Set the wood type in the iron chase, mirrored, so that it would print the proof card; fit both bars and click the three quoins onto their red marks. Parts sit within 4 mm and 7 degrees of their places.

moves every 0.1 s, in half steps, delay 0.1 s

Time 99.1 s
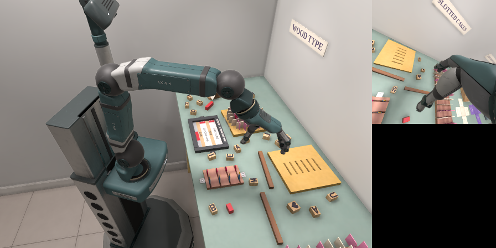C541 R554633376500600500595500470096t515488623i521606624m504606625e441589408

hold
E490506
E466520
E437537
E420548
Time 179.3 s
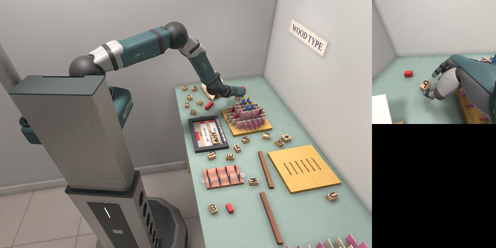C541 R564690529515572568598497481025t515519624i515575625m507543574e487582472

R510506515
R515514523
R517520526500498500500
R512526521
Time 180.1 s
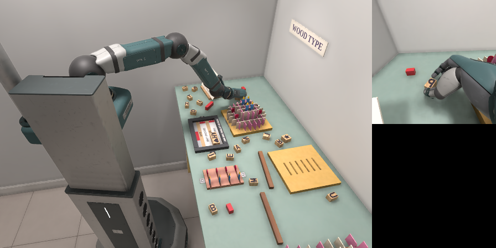C541 R568698534514572568598497483020t515522624i515571625m507543574e487593473

R500502500t500499500i500501500
Rt500506499i500494499m500500499
Rt501513497i501488497m500500497
R500502500t501517496i502484496
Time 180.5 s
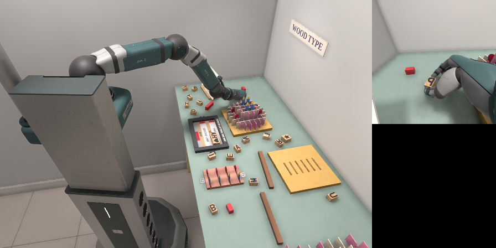C541 R568698534514572568598497483018t515524624i516570625m507543574e487594473

R500504500t501513497i502488497m500500497
R500502500494498501500t501510498i501490498m500500497
R500500502486492504500t501507499i501493499m500500497
R502500504478488502500t500505499i500495499m500500497
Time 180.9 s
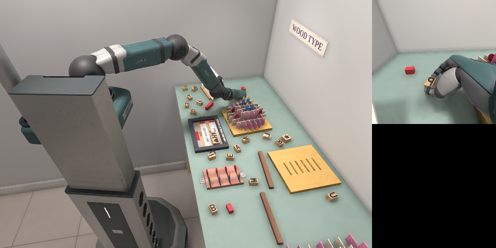C541 R568699534514573567599497483015t516526624i516568625m507544570e487594473

R502500504472482503500t499503499i500496499m500500497
R502498504470480501500t499502500i500497500m500501498
R503498506470478499500t499502500i500498500m500501500
R503498506472476499500t499502500i500499500m500500502
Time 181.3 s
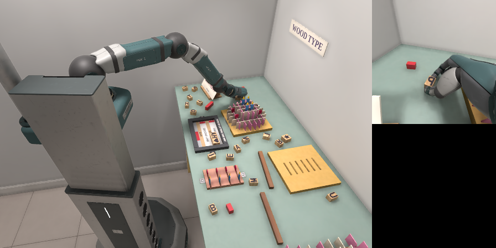C541 R568699534505584554600497495016t516525624i515569625m507544566e487592473

R501498506472476499500m500499503
R500498504473476497500t500501500m500499503
R500498504475474495500
R501498506475474495500i500499500m499500502
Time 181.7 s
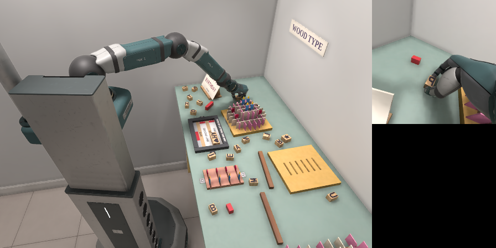C541 R568699535498593536599496514017t515525624i515569625m507543569e486592474

R501500506477474494500
R500500504479472492500m500500502
R498498504479472492500t500501500
R498498504483476492500
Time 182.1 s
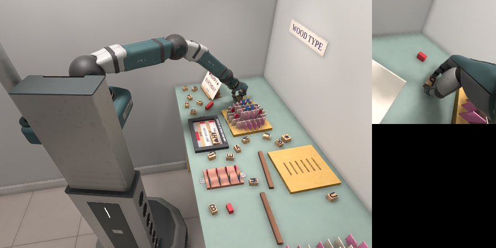C541 R568699535498598518594496534017t515525625i515570626m506543571e486594474

R498500504487482493500
R498500502492490497500
hold
R500500500500500500500
